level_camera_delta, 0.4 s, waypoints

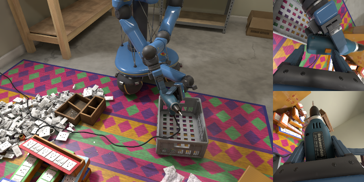R 184 759 831, -59 -4 -81, -26 -94 23, 76. L 144 742 904, 34 86 -38, 12 -44 -89, 82. Camera 1165, 0 64 77, 100 0 0

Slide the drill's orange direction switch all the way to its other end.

R500497500500500500490 L500503501497501499467
